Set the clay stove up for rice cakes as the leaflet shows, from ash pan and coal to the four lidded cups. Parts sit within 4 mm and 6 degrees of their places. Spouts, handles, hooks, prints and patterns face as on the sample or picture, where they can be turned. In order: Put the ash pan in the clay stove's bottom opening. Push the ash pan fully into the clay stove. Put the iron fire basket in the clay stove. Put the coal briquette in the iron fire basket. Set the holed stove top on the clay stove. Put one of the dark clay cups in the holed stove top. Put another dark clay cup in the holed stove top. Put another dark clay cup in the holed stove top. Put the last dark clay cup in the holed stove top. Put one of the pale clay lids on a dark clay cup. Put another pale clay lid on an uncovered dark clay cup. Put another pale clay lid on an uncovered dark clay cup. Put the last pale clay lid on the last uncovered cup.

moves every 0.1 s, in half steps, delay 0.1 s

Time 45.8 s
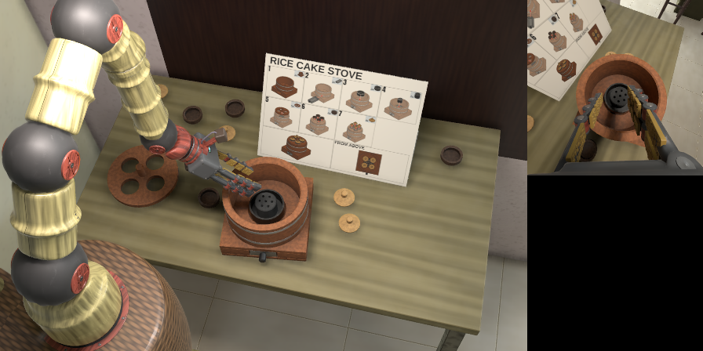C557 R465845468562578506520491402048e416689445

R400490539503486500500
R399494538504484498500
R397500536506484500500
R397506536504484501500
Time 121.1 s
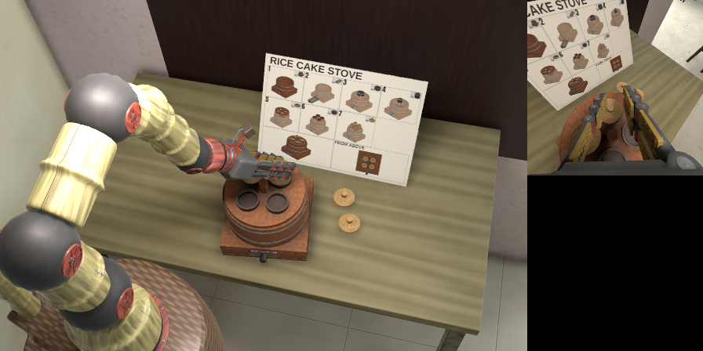C557 R490837470565570530553486416034e429695406

R550498489500536500500
R552496487500538500500
R550496486500538500500
R550496486500538500500
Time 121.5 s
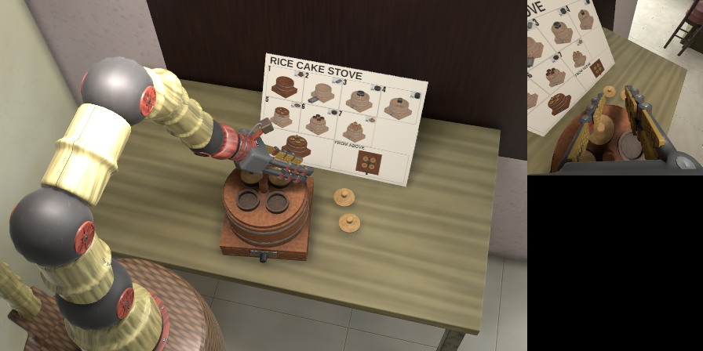C557 R500837468570570512529486405038e434696414

R552496487500536500500
R552498487500536500500
R549498488500538500500
R549500488500538500500
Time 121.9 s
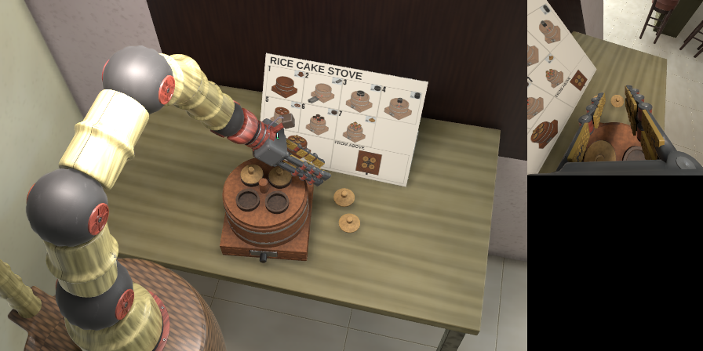C557 R511837466570570492502486401038e440699422

R548502489500536500500
R542514489501536499500
R535526491501536499500
R529540491500536500500
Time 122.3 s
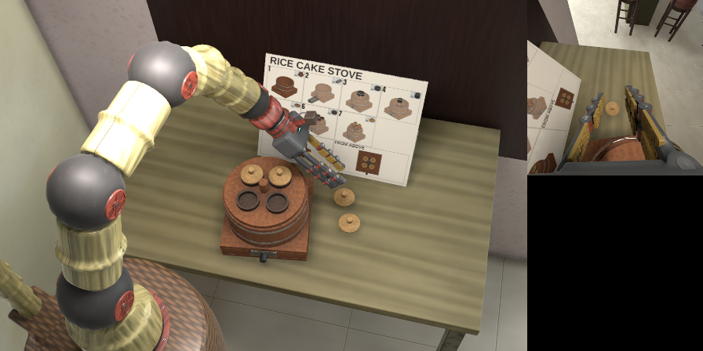C557 R522840464564571470471486405038e450708431

R526548492500538500500
R521560492500536500500
R517568493503536500500
R512576492503536500500
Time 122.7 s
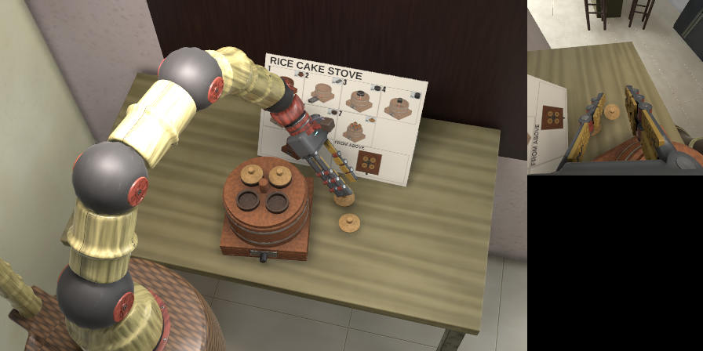C557 R527850463554571455449486415038e457719437

R508580494500536500500
R505580494500532500500
R503570494503526500500
R500548494503516500500
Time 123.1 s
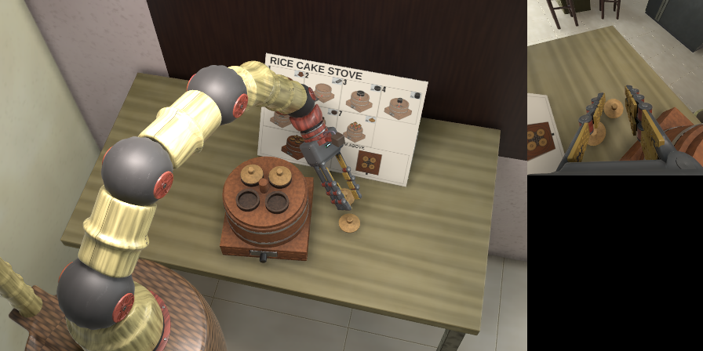C557 R529870463539571441426486434038e466744444

R498528496501510499500
R499510499
hold
hold
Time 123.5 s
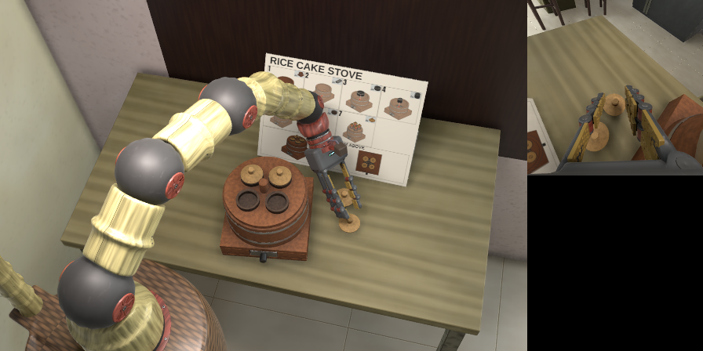C557 R529876462535571439421486440038e467748445

hold
hold
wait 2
R500494497
hold
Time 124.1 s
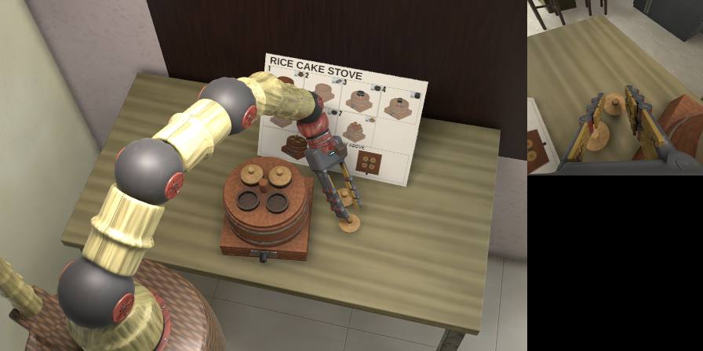C557 R529876463535571439422486439038e467748445

hold
hold
R500502494
R501508490
R502518486
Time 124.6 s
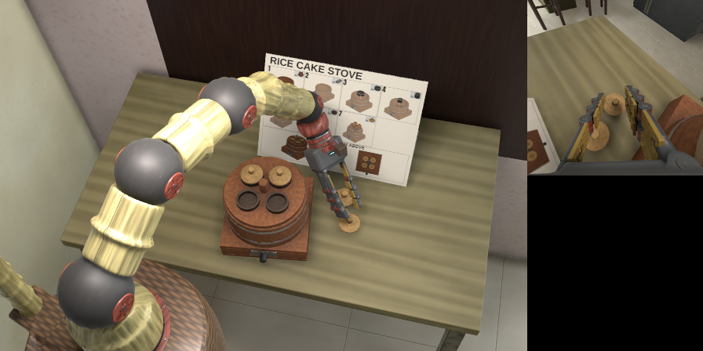C557 R529876462535571439422487439038e467748445

R504524487
R502524489
R500516494501500501473
R500508497
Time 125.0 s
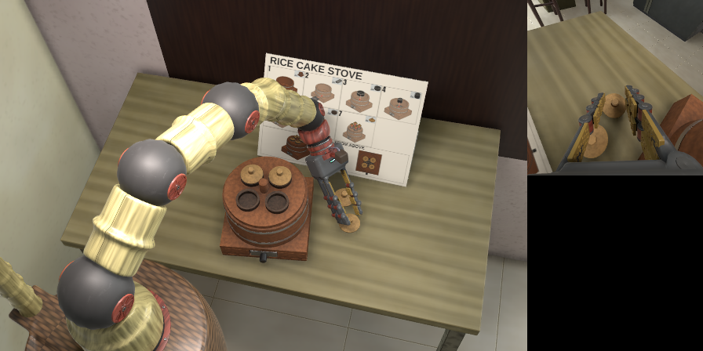C557 R530881460535571439422486439038e468752445

R500502497
hold
hold
hold
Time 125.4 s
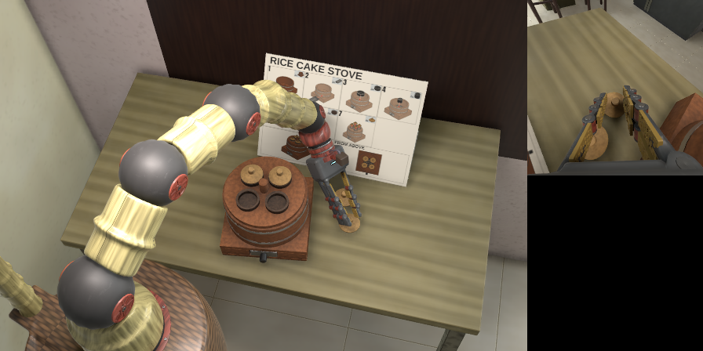C557 R530883460535572439422486439026e469753445

hold
hold
hold
R500488497500500500495
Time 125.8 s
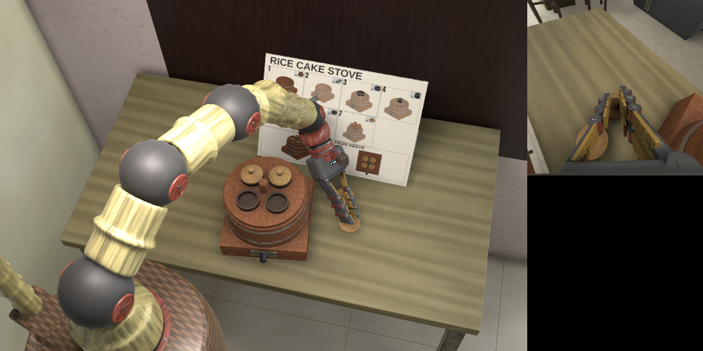C557 R530883460534572439422486439015e469753445

R500476497
R499452499500496500500
R500432497500494500500
R498412496500492500500
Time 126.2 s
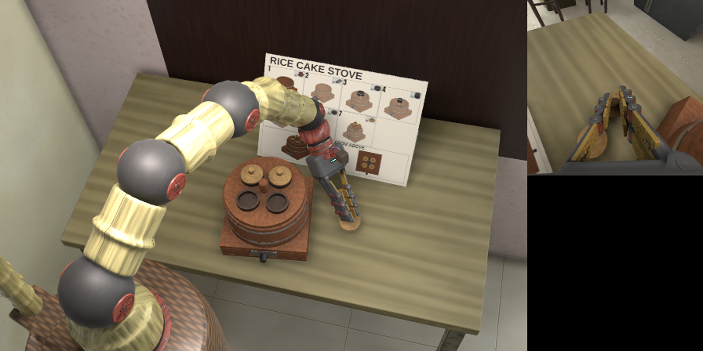C557 R530878460535572440423486438015e468748444

R497400494499488499500
R494394492499486499500
R491394489499486501500
R484396485499484501500
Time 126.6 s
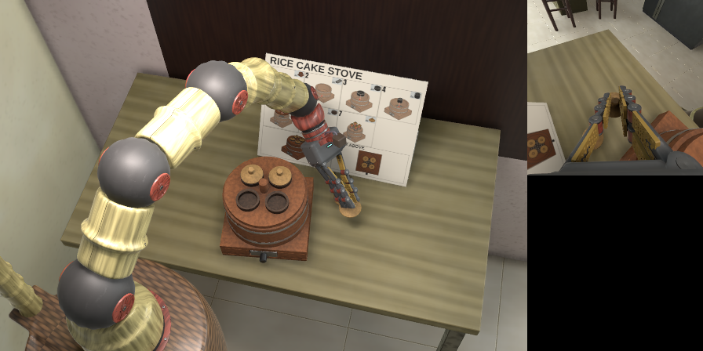C557 R529858459541572444428487431015e464729440

R479400478497482500500e464420465
R467410468499478499500e455424454
R455424457500476500500e451424447
R439450448499474501500
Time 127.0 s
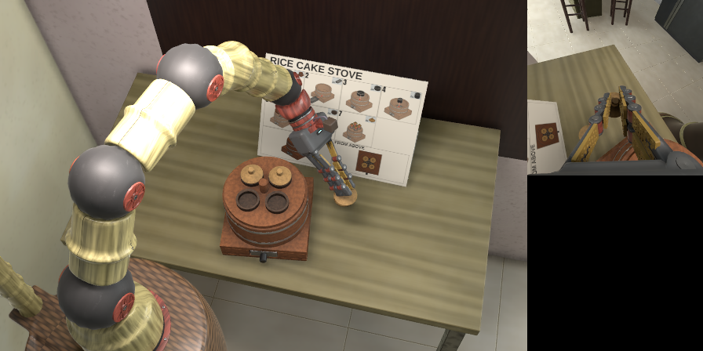C557 R523836454550572452441487420015e452704426

R426478447497472500500
R416500462497470500500
R409506488500468500500
R407510513499468501500
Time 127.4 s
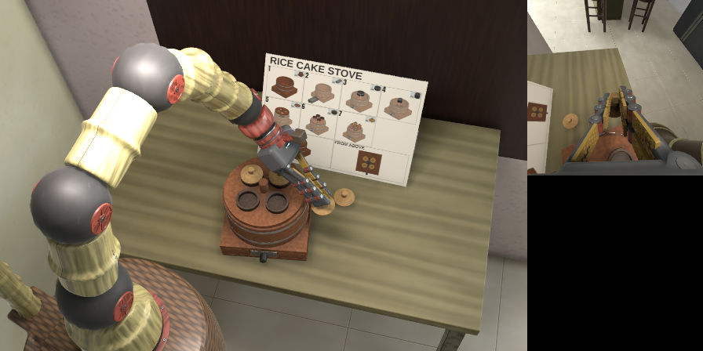C557 R509832445559571462458487410015e442695419

R409514529499468501500
R425514538500472503500
R442510537501478501500
R462506527501486501500
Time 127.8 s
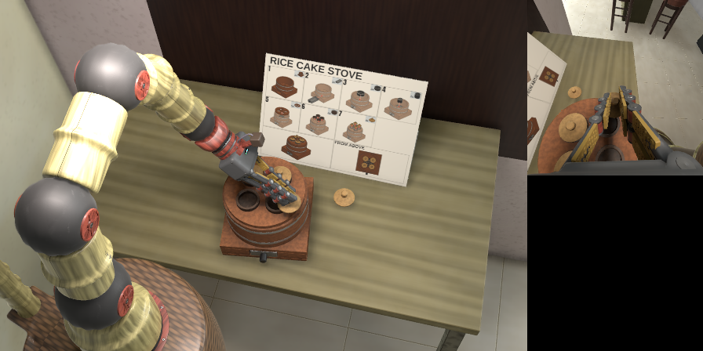C557 R488835451567571478482486403015e428694419

R478504515501492501500
R492500506
hold
R500496497
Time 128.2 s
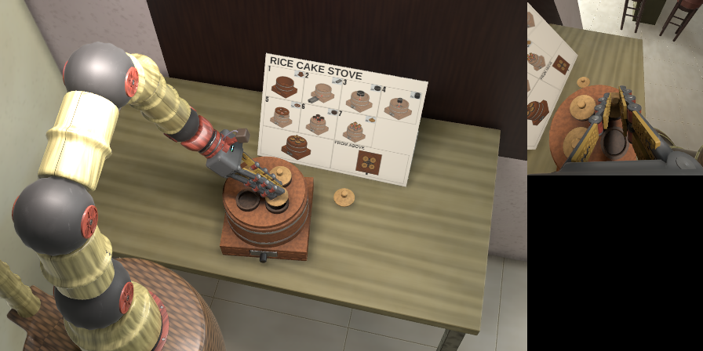C557 R484836455568571482487487402015e426694420

hold
R500498497
R501508493
R502516491
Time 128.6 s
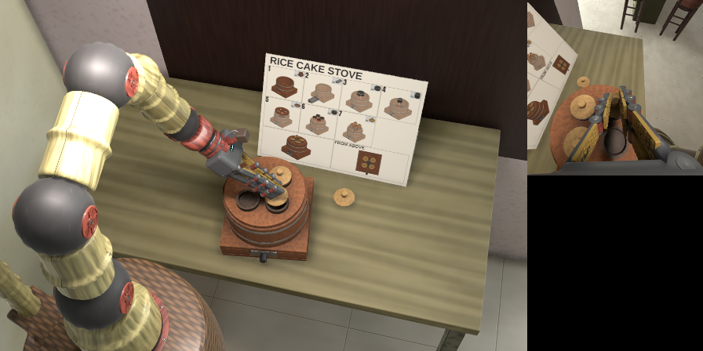C557 R484837455568571482487487402015e426694420

R501520493
R501518496
R500510497
R500502497
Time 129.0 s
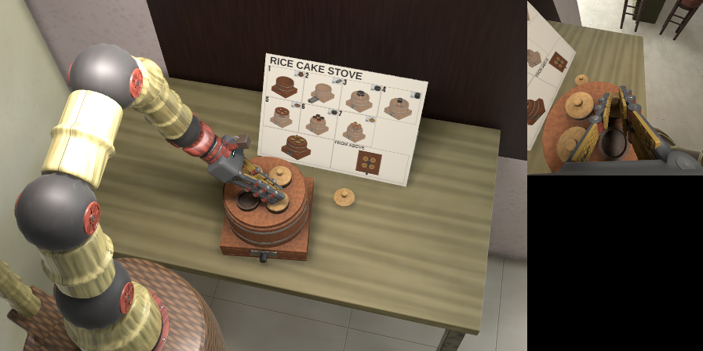C557 R484841454568571482487487402015e427697422

hold
hold
R500498497
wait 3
R500496497
hold
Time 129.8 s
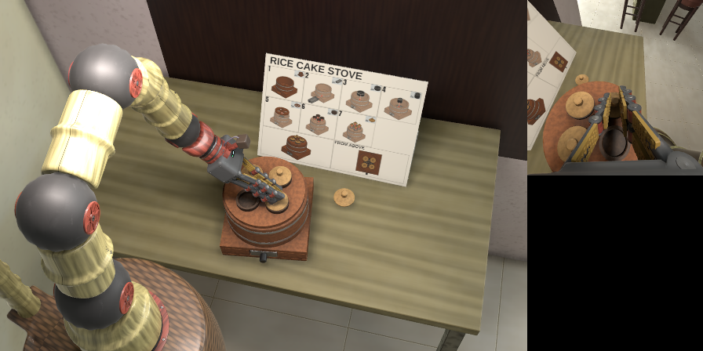C557 R484841454568571482487487402015e427698422

hold
hold
R501498496500500500513
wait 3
R501496499
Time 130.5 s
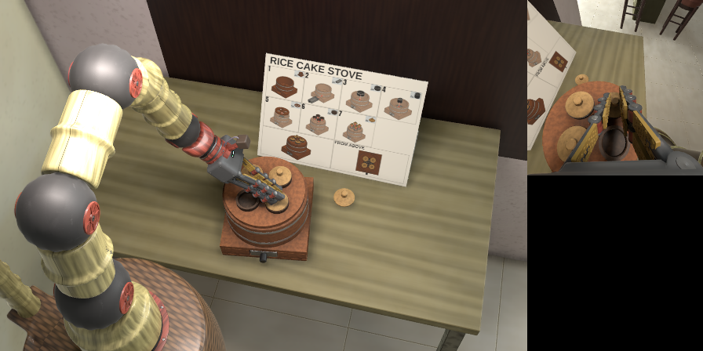C557 R484841454568571482487487402022e427698422

R501496499
hold
hold
R501488496
R506478497500500500510
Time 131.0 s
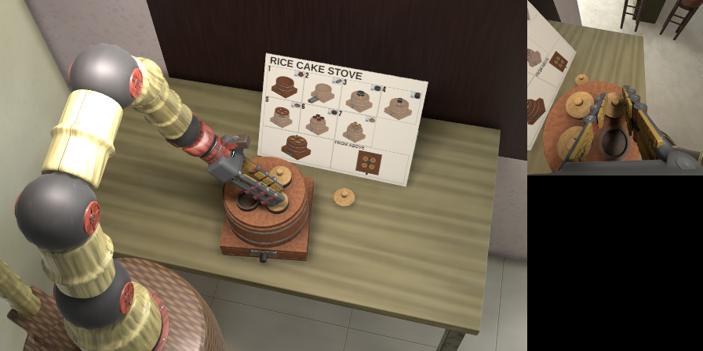C557 R484841454568571482487487402028e427698422

R520476507500502500500
R538482521500506500500
R561490537500512500500
R579496550500514500500
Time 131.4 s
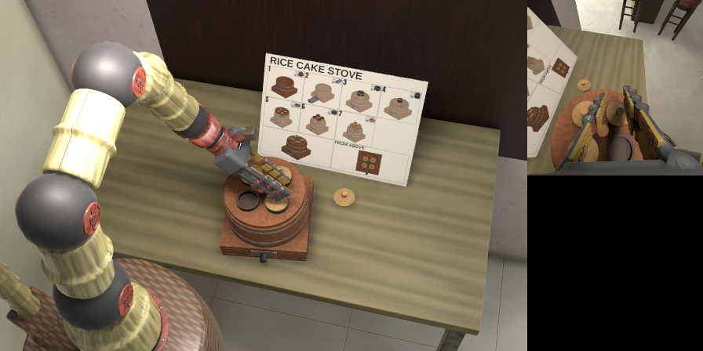C557 R489837457567571479484486402035e429696422

R588498555500516500500
R591500555501516499500
R588512552501516499500
R580532545500518497500
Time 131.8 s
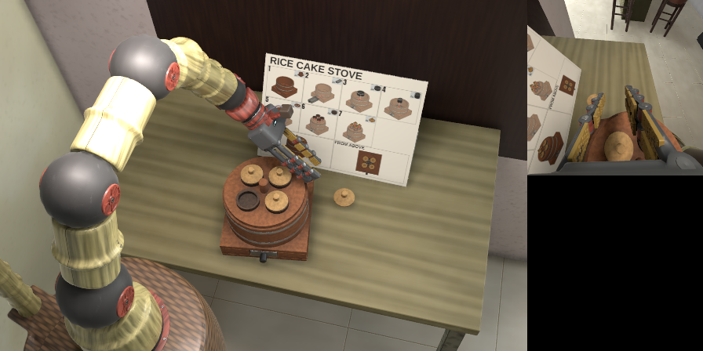C557 R511839472563571470470486406038e443706433

R564562536500520497500
R548586530501518499500
R535600521501518499500
R526602513501516499500
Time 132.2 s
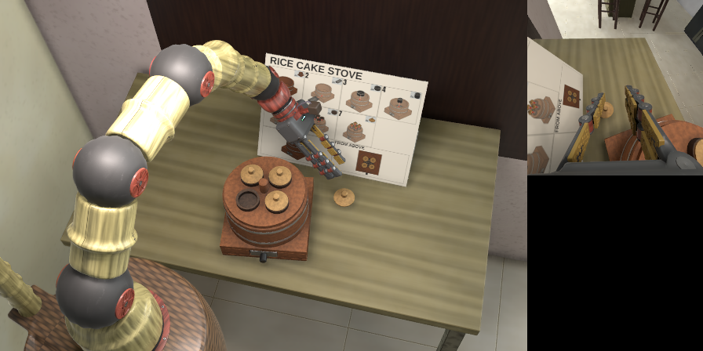C557 R522853479559571461458485411038e451721442

R516594506501514499500
R510580504503512497500
R504556501503508497500
R501534499
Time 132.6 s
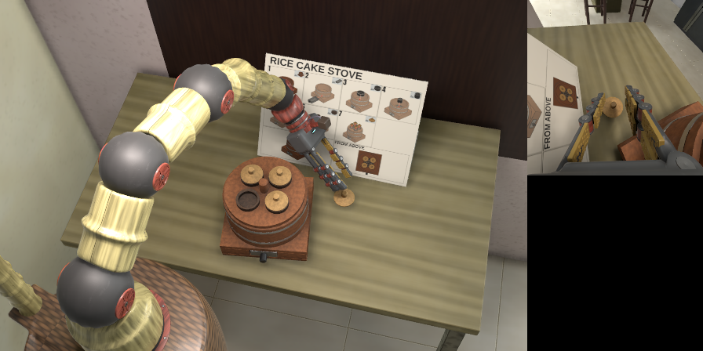C557 R525873481555570454448486416038e457743449

R501512499503500500500
R500502497501500501500
hold
hold
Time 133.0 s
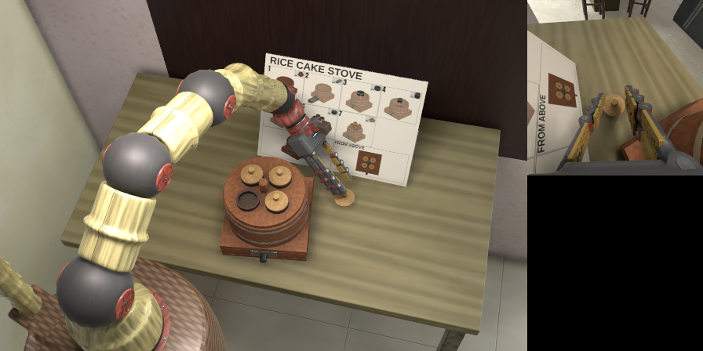C557 R526876481554570454447486416038e457748450

R503502494
R504508493
R507520490
R508526491
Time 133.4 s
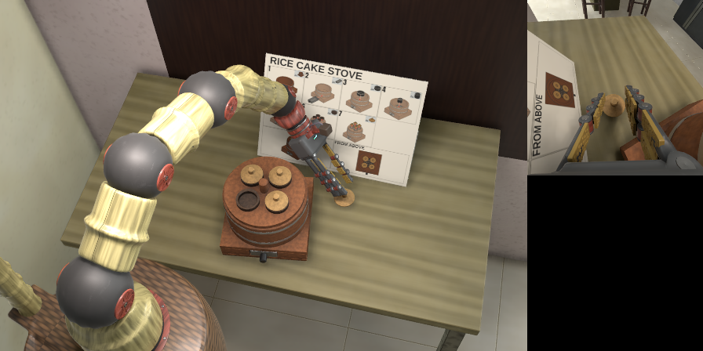C557 R526878480554571454447486416038e458750450

R505524491
R501514496501500499473
R500506497
R498504496
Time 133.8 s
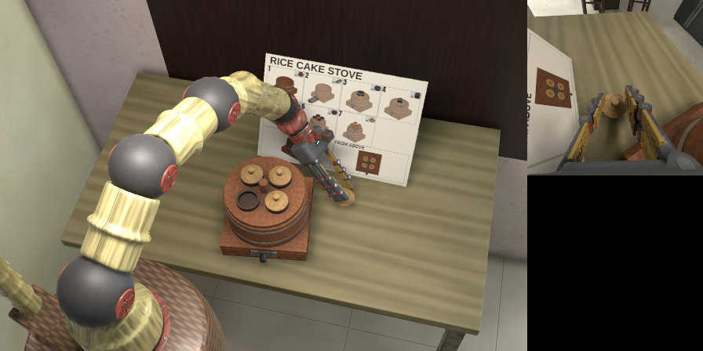C557 R527883479554570454447486416037e459754450

R500500497
hold
hold
hold
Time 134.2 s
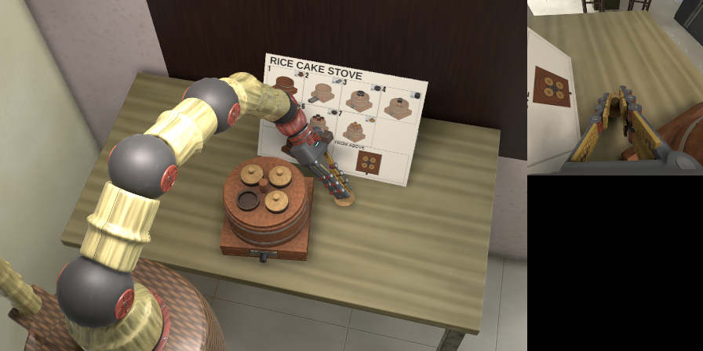C557 R527883479554570454447487416015e459754450

hold
R500496497500500500495
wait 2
R500486497
R500472497
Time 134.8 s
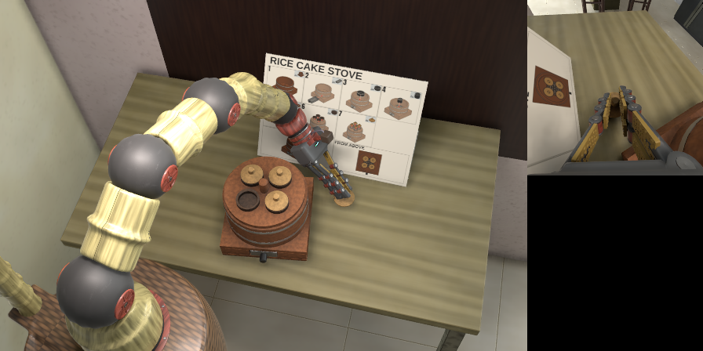C557 R527883479554570454447486416015e459754450

R501452499501496501500
R500432497500494500500
R498410496500492500500
R494398495499492501500
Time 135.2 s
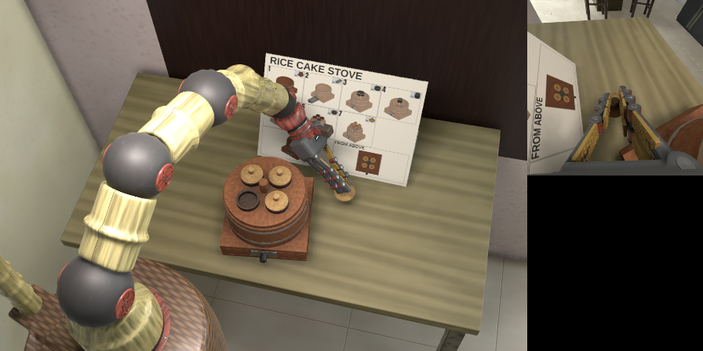C557 R527874479556571456449487415015e458745448

R493392493499490501500
R488394492497488500500
R481394491499486499500e473424470
R475396489500486500500e467426462
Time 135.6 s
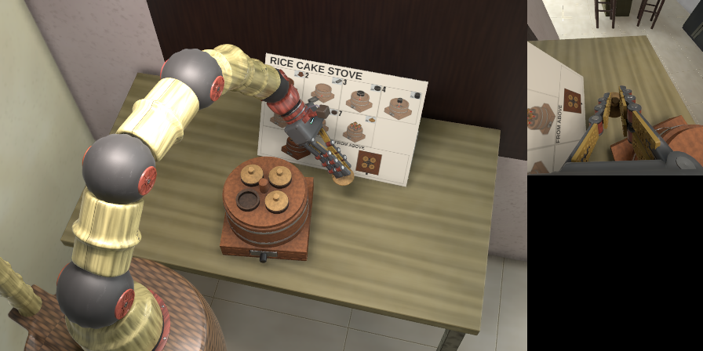C557 R525850479560571462458487410015e452719440

R467400483500484500500
R458404481499482501500
R445416475497480500500
R433426472499478499500
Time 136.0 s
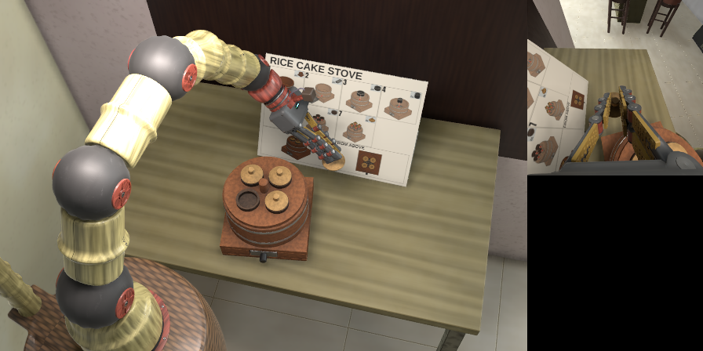C557 R518831476564571470469487406015e445704432

R421446469500476500500
R412462463499476501500
R407482459499476501500
R406496461499476501500
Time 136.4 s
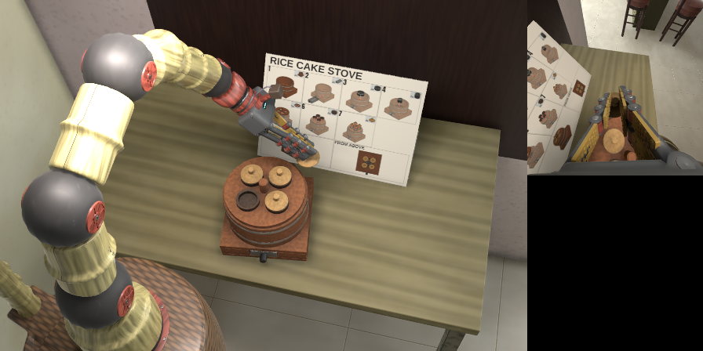C557 R498819468569570483489487401015e429687416

R405508462499476501500
R406516464499474501500
R410532465500470500500
R419546467500470500500
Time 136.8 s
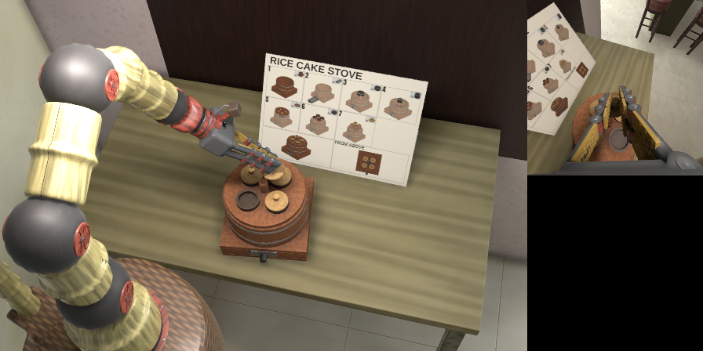C557 R478821461571570497509486401015e419684407

R441556473500472503500
R464558483500478503500
R484548491500486503500
R494528497500492500500
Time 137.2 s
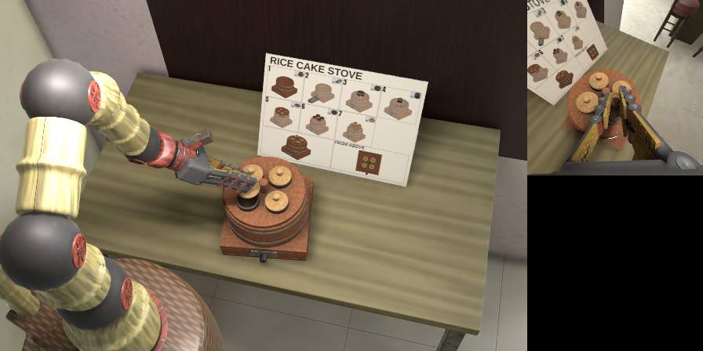C557 R466833456571570510527486405015e415690407

R499510499500496500500
hold
hold
hold
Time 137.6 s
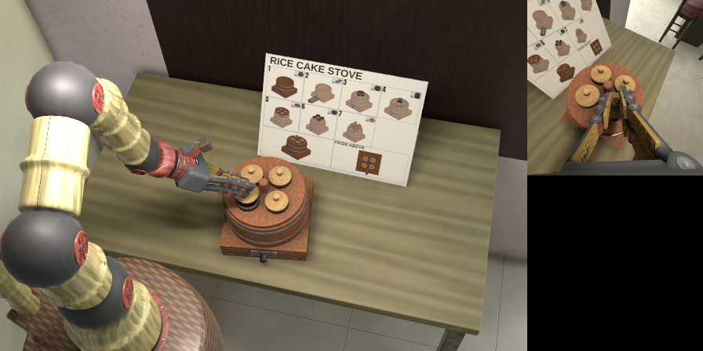C557 R466836457570570512530486406015e415691408

hold
R501508496
R501520493
R501524493
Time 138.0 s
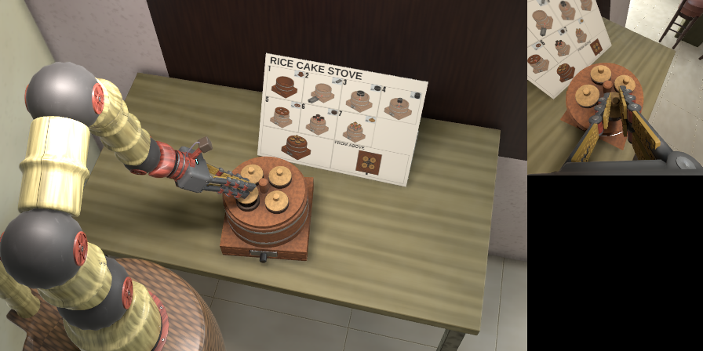C557 R466838456570570512530486405015e415693409

R501520496
R500510497
R500502497
hold
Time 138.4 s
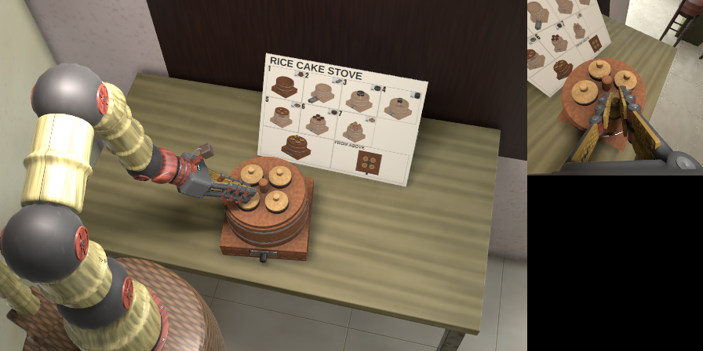C557 R466842456570570512530486405015e415695411

hold
R501500496501500501513
hold
hold
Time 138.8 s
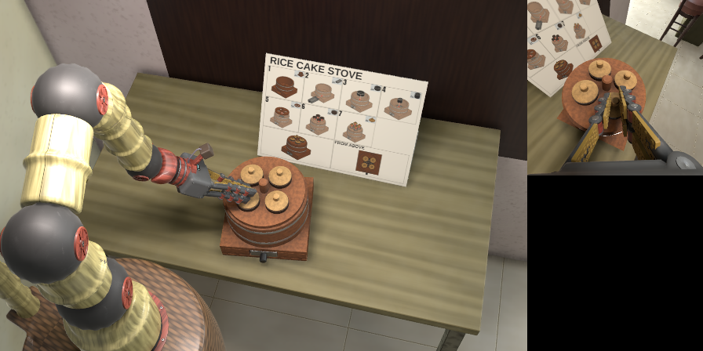C557 R466842456570570512530487405015e415695411

hold
hold
hold
R500496497
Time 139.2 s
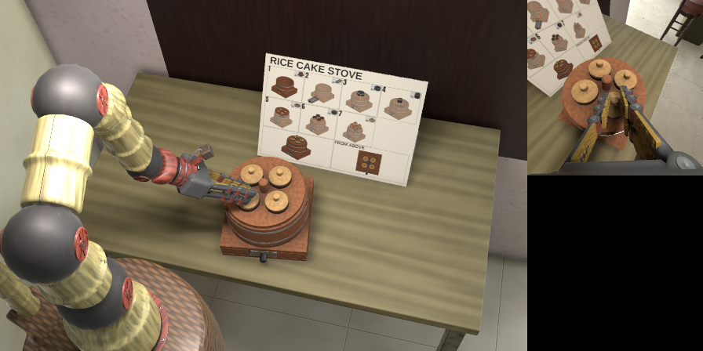C557 R466842456570570512530487405026e415695411

hold
hold
hold
R501488499
R500476497500500500522
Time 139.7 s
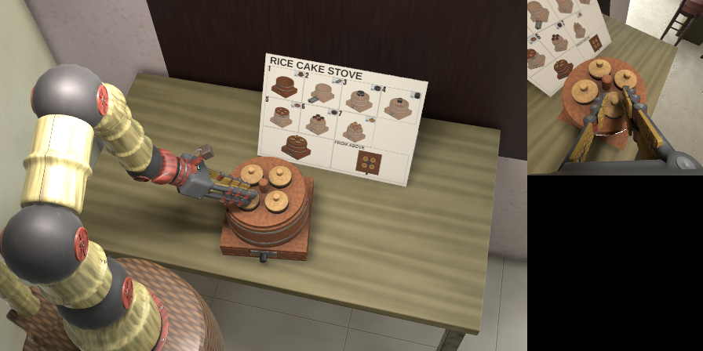C557 R466842456570570512530487405028e415695410

R496458496
R488442495
R474430493
R464422492
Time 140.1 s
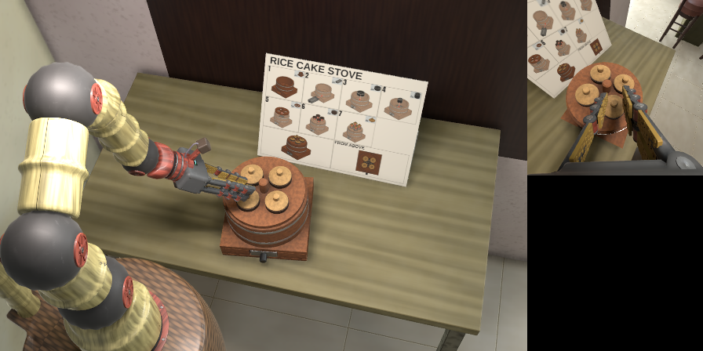C557 R464832456570570513530487405028e413686403

R464428492
R471440493
R481460494
R488474495
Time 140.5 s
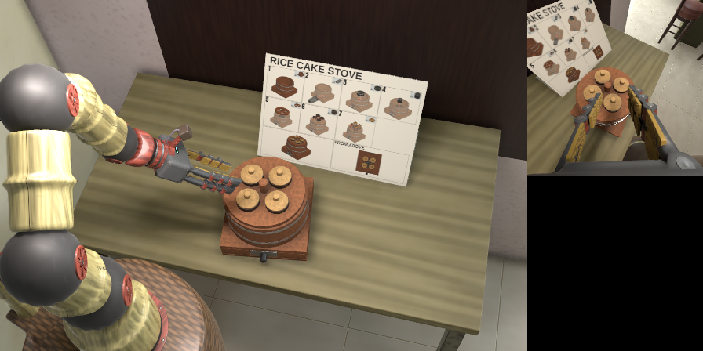C557 R457819454570570513530487406050e411678396

hold
R500494497
hold
hold
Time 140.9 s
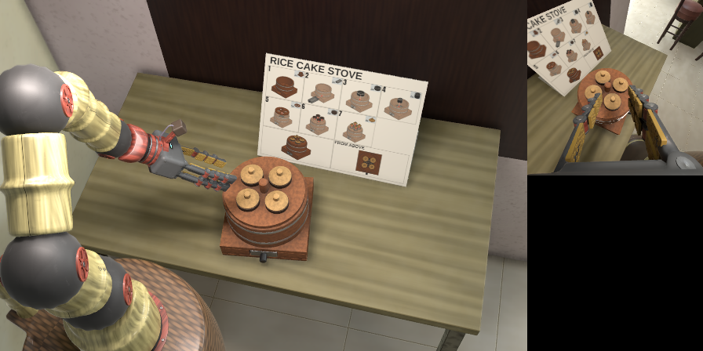C557 R456816454570570512530487405050e410676394

hold
hold
hold
hold
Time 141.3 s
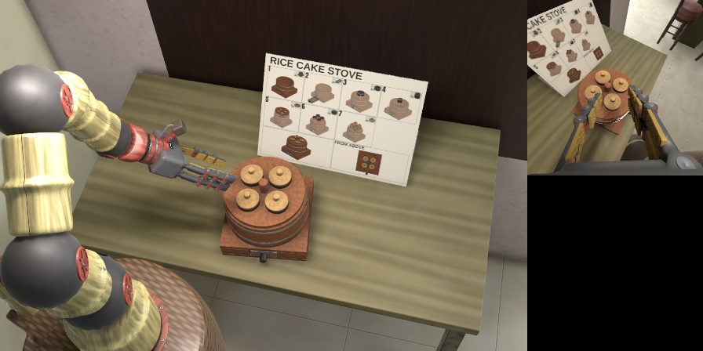C557 R456816454570570512530487405050e410676394

hold
hold
hold
hold
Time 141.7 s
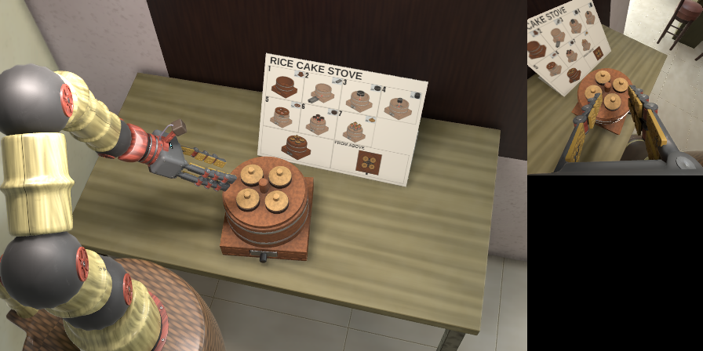C557 R456816454570570512530487405050e410676394

done
